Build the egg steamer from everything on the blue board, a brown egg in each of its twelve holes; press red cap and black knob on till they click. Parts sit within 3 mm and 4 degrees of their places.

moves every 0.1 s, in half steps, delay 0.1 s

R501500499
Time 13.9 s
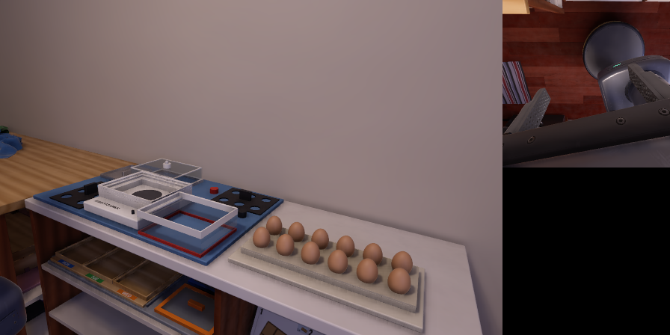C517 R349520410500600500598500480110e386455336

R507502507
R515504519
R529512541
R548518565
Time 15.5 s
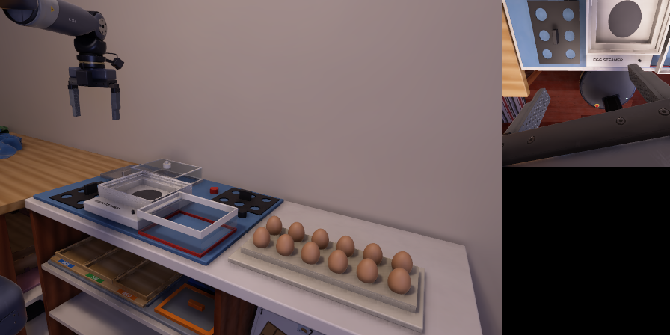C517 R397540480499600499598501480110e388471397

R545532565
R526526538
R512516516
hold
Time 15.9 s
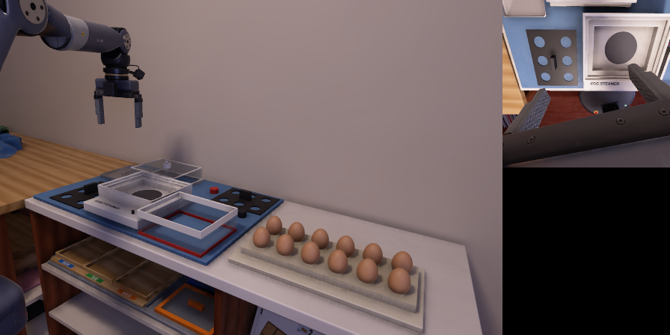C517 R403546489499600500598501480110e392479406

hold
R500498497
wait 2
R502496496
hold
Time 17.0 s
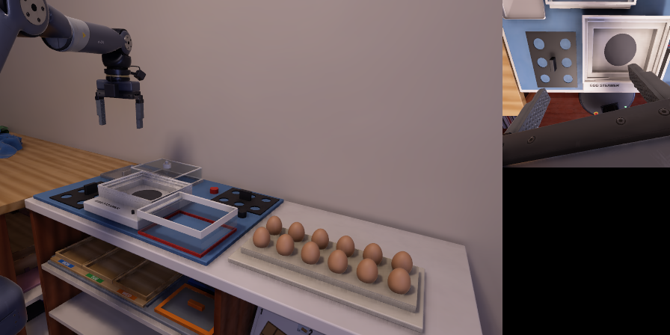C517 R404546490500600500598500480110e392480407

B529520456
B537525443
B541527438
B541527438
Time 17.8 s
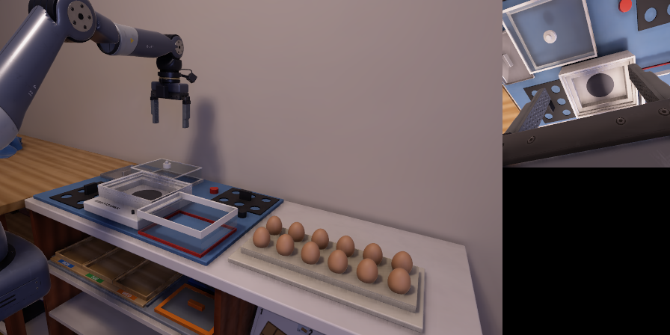C517 R438546507500600500588500453110e403480431

hold
hold
hold
R500502500
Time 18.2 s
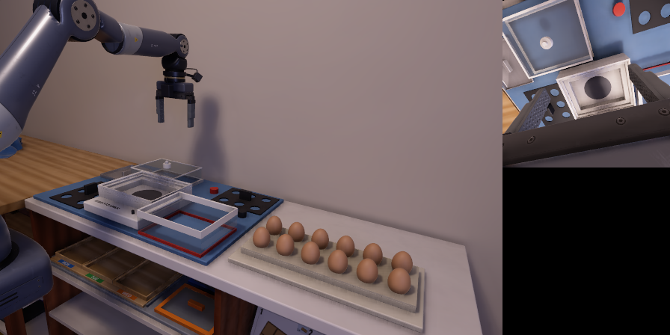C517 R440546507500600500588500452110e404480432

hold
R499498497
hold
hold
R491504504
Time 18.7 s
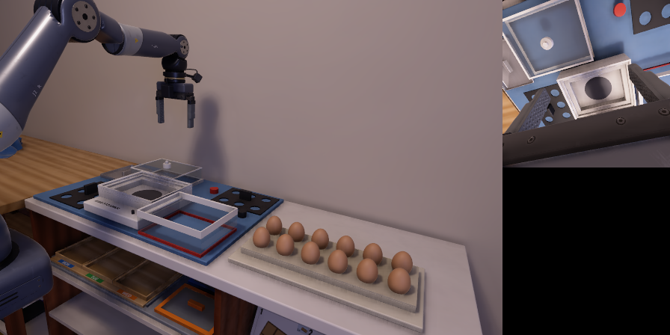C517 R440546507500600500588500452110e404480432

R479512511500500500460
R459524522500500500460
R443536533500500500460
R427548545500500500460
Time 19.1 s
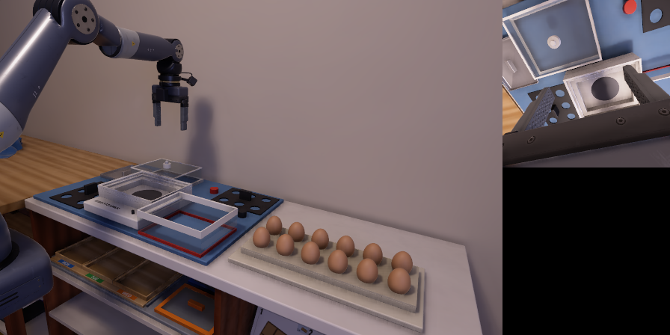C517 R434550511500600500588500452093e402481434

R416554550500500500460
R411556552503498499460
R411556552503498499460
R413556553
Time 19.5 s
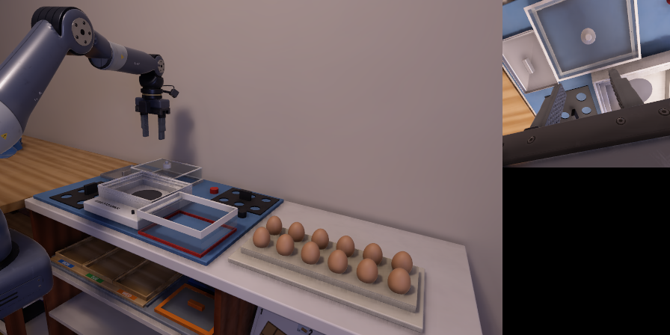C517 R416562523500600500588500452057e396486441

R415556552
R414558551
R416558550
R427556545
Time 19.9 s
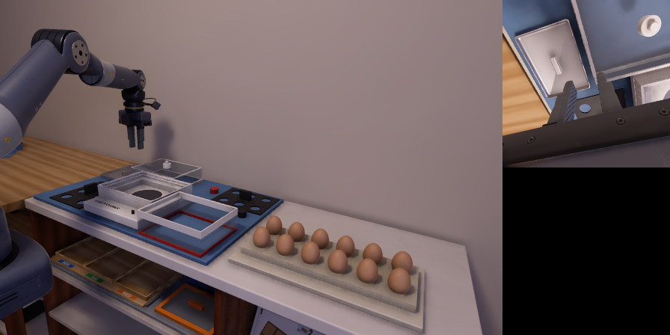C517 R397575534500600500588500452031e388497451

R440550534
R462538521
R479526511
R493512503
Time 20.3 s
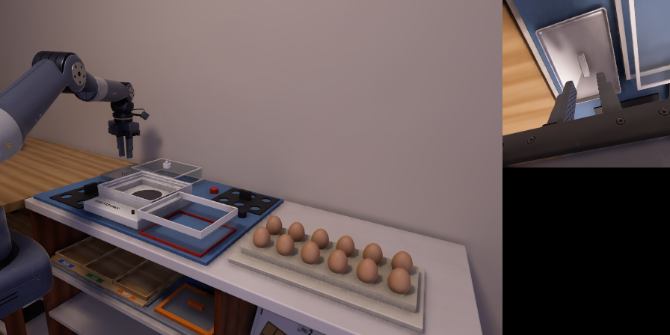C517 R386585542500600500588500452031e381510459

hold
hold
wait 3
R502496497
hold
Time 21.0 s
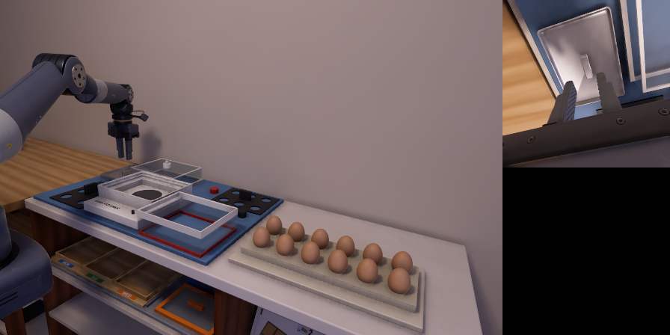C517 R385586542500600500588500452031e381510459

hold
R501498498
hold
R501504498
R501514498
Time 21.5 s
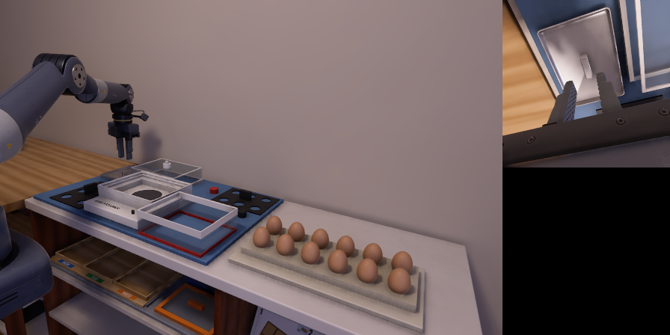C517 R386586542500600500588500452031e381510459

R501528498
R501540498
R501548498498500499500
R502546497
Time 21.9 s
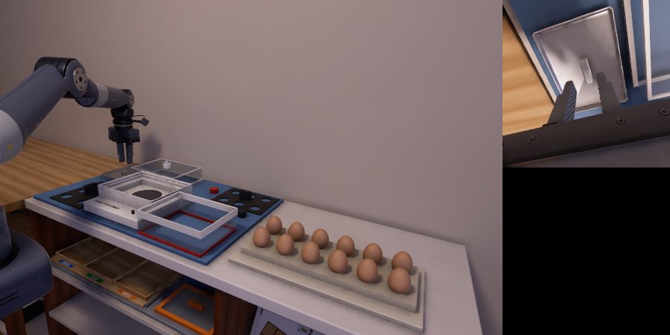C517 R386592542500600500588500452031e382513460

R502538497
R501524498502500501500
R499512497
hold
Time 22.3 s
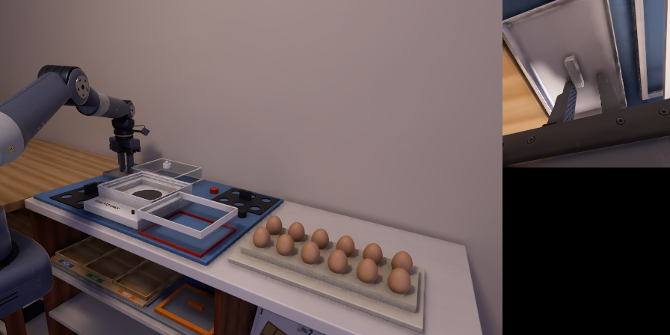C517 R386600542500600500588500452031e382517462

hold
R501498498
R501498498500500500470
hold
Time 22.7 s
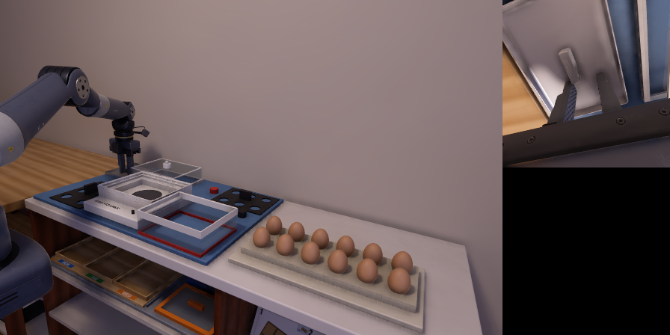C517 R386601542500600500588500452030e382517462

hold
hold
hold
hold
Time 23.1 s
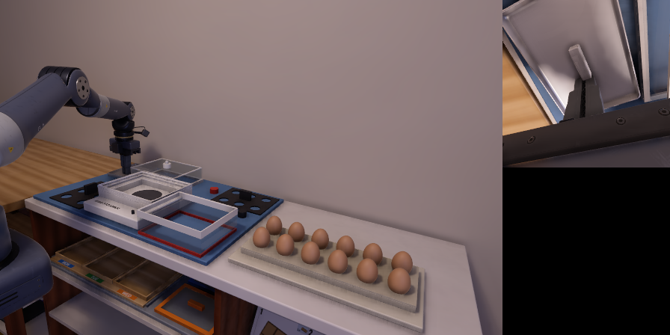C517 R386601542500600500588500452000e382517462

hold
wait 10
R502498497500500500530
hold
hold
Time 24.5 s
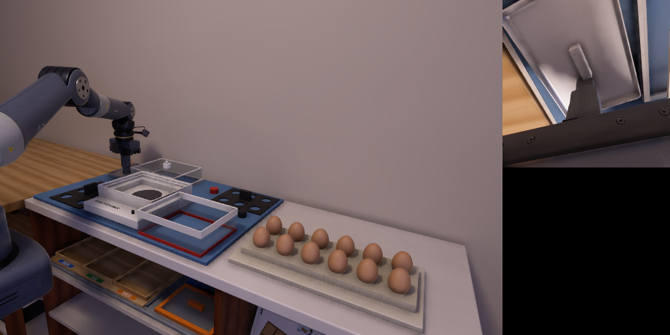C517 R386601542500600500588500452002e382517462

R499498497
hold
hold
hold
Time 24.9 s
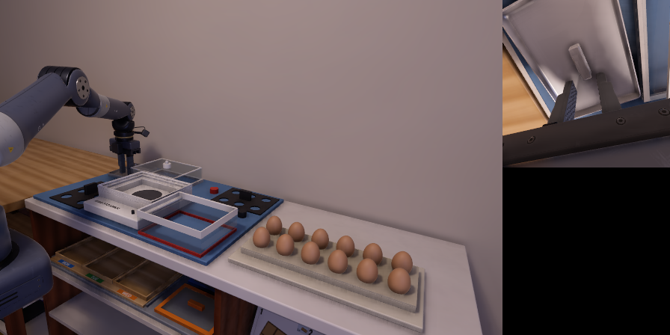C517 R386601542500600499588500452030e382517462

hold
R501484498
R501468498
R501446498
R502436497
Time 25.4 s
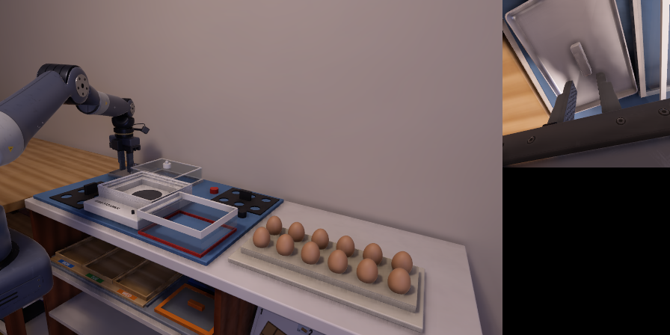C517 R386595542500600499588500452030e382515461

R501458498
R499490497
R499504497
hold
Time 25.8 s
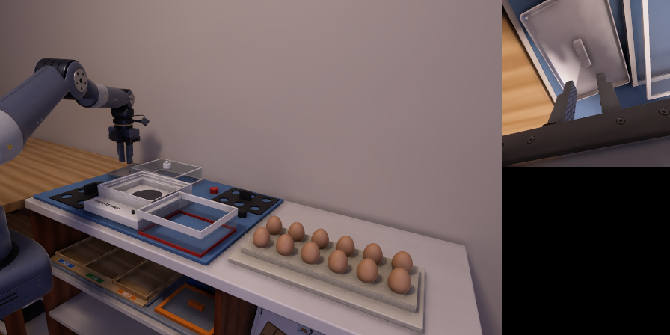C517 R386590542500600499588500452030e382513460

hold
R512488512513492494500
R521482527525486489500
R520492528528484489500
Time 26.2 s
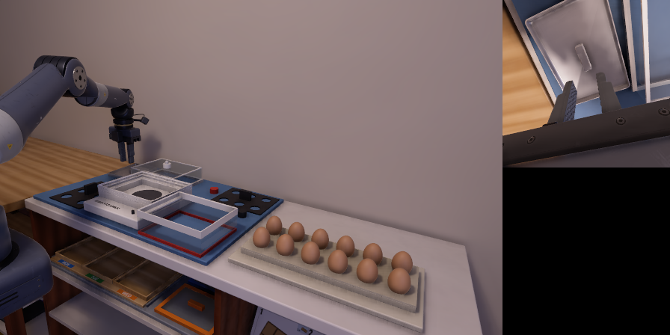C517 R388589545504600508590500457030e381509458

R517508522522488490500
R510508511513494494500
hold
hold
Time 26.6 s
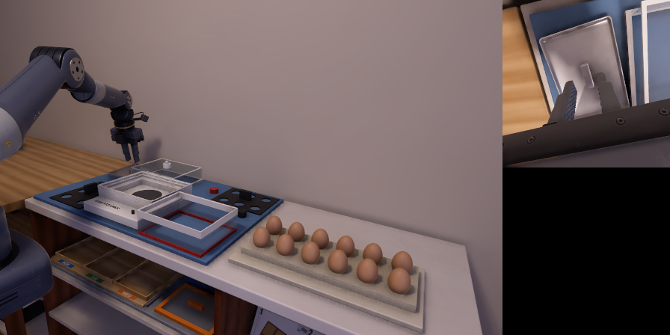C517 R390590548508598519593500462030e381506457

hold
R499510497
R498524499
R500538500
R501542498
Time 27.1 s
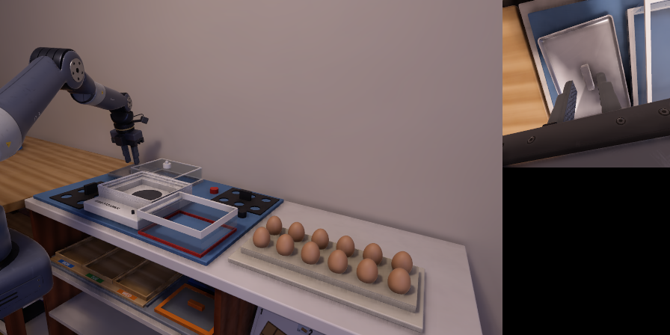C517 R390594549508598519593500462030e381509458

R502534497
R500522496500498500500
R501508498
hold
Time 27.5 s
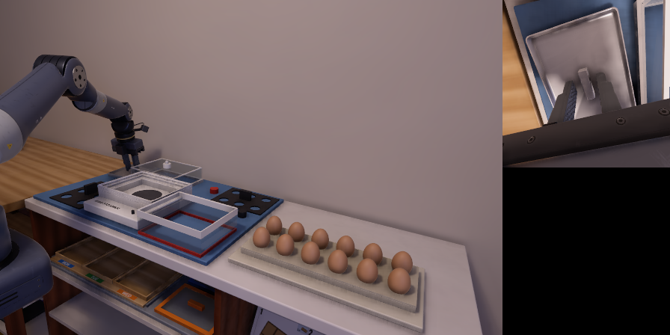C517 R390601549508598519593500463030e381511459

hold
R501498498500500500470
hold
R500498496
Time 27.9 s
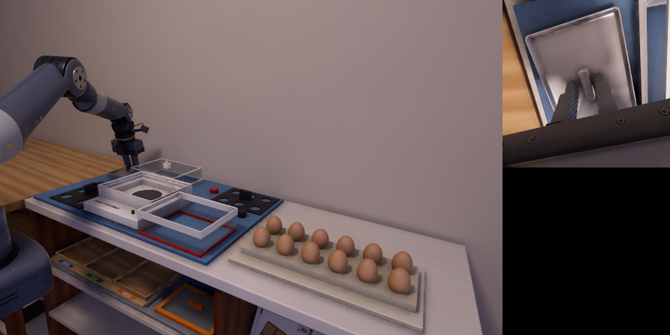C517 R390601549508598519593500463020e381511459

hold
hold
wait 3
R501486498
R501470498
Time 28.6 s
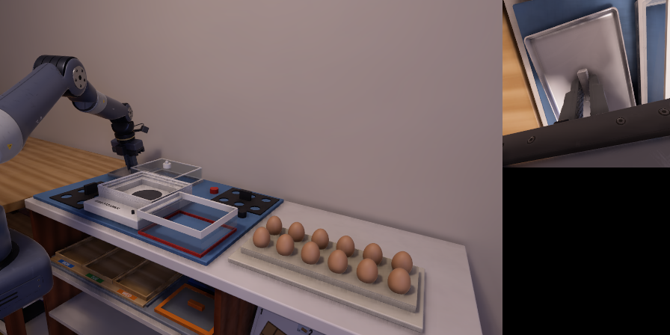C517 R390600548508598519593500463011e381511459

R502442497
R506418490
R517400471
R530398450500496500500
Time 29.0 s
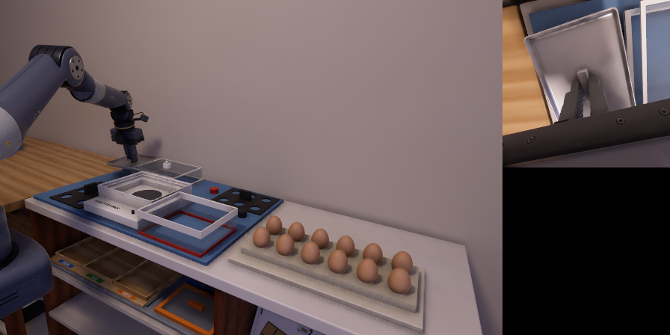C517 R391585546508598519593500463011e382501454

R542418430500480500500
R550444416500460500500
R553470408499448502500
R552488408497442501500
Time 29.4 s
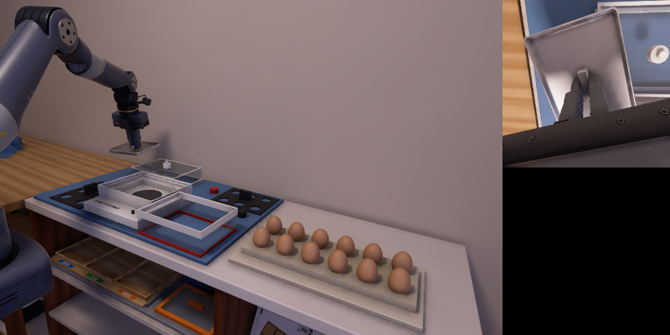C517 R400572532503598521599500483011e386486444

R551500410498440499500
R551506407500438500500
R551506407500440500500
R550506409498440499500
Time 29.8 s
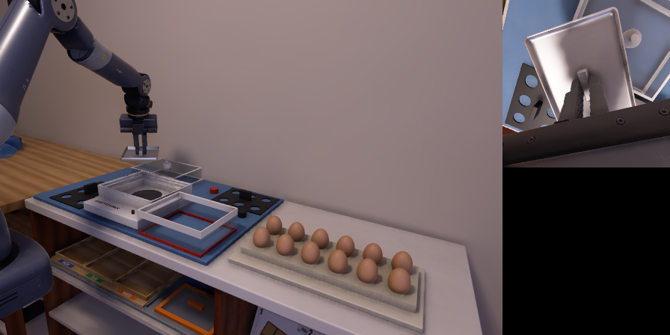C517 R412573510493598520594500533011e394474429

R550506409498440499500
R551508407498438499500
R552508405500438500500
R552510405500440500500
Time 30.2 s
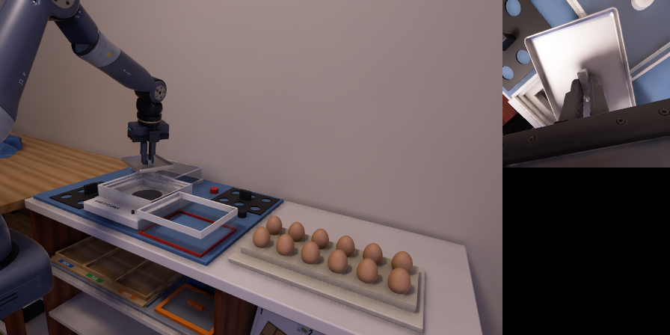C517 R422575493486598515574500567011e399471422

R550514411498452499500
R547518421498464499500
R534518443498480499500
R517516468
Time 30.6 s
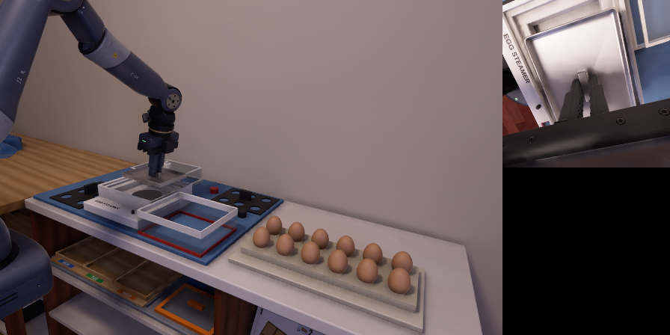C517 R432579475482598510549500587011e405469416

R506508485
R501502494500500500500
R501498498
hold
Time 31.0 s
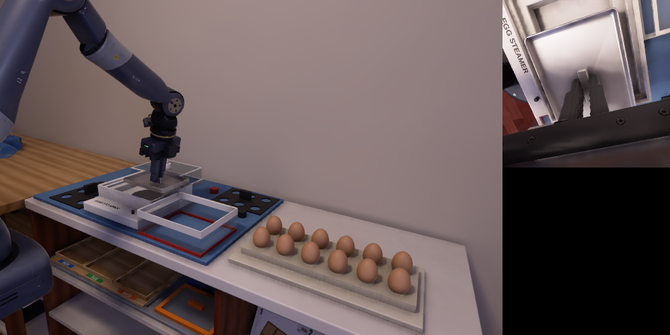C517 R434581472482598510548500588011e406469415

R497498501
R487502506
R476504513
R465508519503500499500
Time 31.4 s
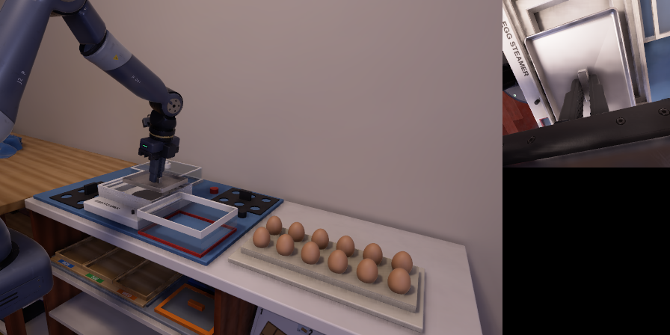C517 R431581474482598509548500588011e405469416

R459514522
R465526519503502499500
R478536513
R491538504502500501500
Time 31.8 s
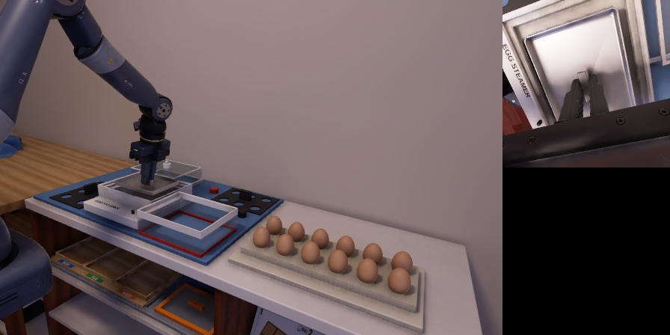C517 R424587478483598511549499587011e404471420

R498532499
R501524498
R501516498
R499508497
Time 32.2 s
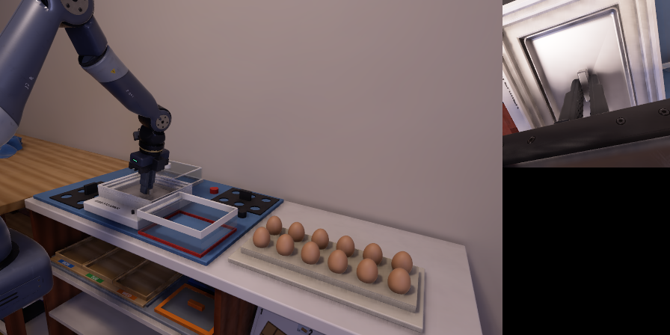C517 R424593478482598511548498588011e406474423

R499502497
hold
hold
R501498498
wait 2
R498498499500500500500
R498500499500500500515
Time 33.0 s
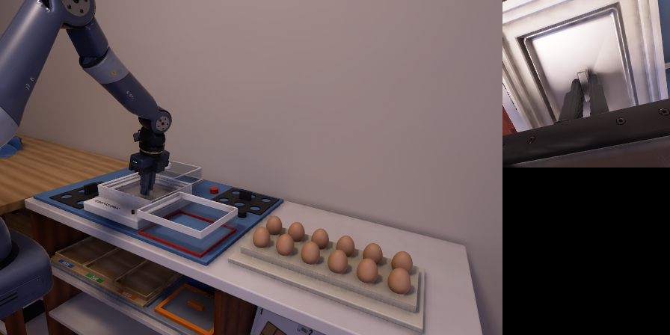C517 R424593478482598511548499587011e406474423

hold
R501498498
hold
hold
hold
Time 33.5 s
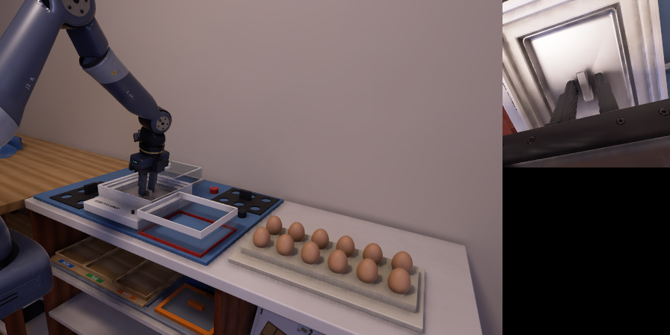C517 R424593478482598511548499587026e406474423

hold
hold
R498500499
R498500499501500498500
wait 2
R499488497
R496476500500500500504
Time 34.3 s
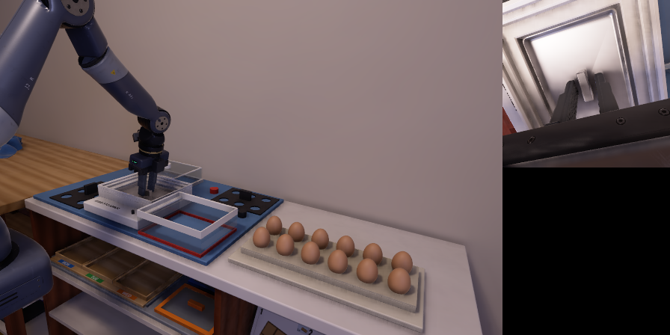C517 R424593478483598512548498587026e405474423

R476462505500506500500
R456456511500514500500
R444462516498530496500
R443474517496548495500
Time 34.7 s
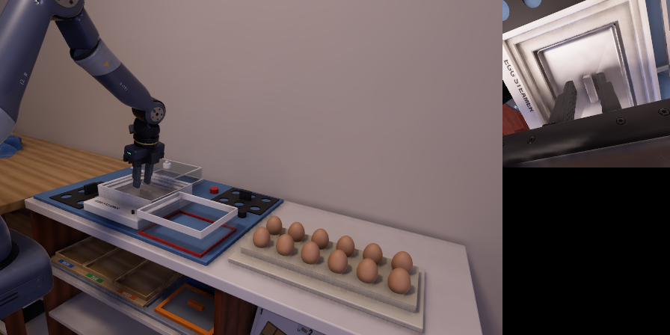C517 R418585480484598513555498583030e398469419

R445482518496558495500
R447486515493558496500
R447486515493558496500
R445488514493560496500
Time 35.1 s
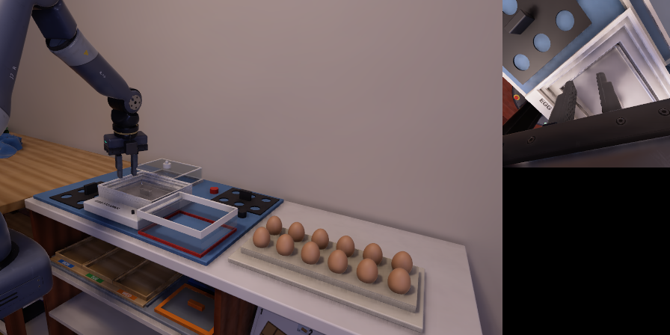C517 R406582484494599512584499554030e390466418

R445490514494560499500
R447490515493560500500
R445492514493560500500
R443496513493560500500
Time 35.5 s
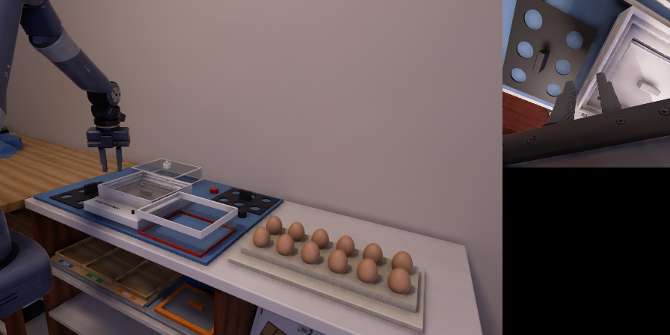C517 R394580487500600508599499512030e383467420

R444502511493560500500
R444510511493558503500
R446524512495554504500
R453536509495548504500
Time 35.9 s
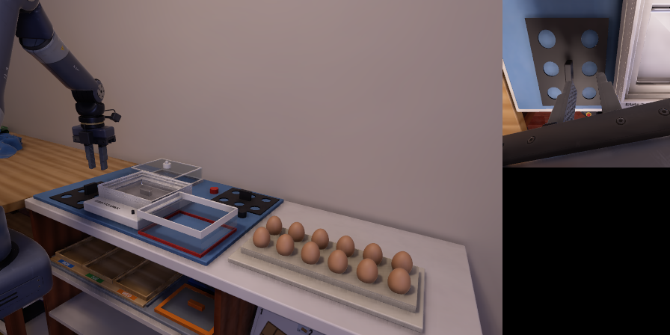C517 R381581490502600502595499469030e378469425

R469538505496530502500
R487530502499512502500
R498516499
R501504498
